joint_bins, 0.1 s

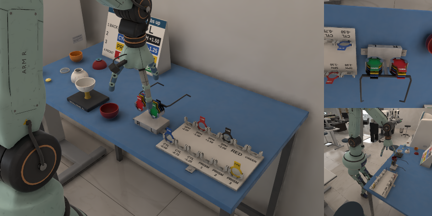R joints 2 1 118 3 50 -58, 380 -6 190, 5 3 -100, 59 80 6, 142, tips 0 -83 146, 71 41 147, -71 41 146. Torso joints 270. Base. Camera -292 -488 688, 70 42 -57, 50 -86 -2

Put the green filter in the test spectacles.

128 127 129 128 128 128 255 128 128 128 128 128 128 128 128 128 128 128 128 128
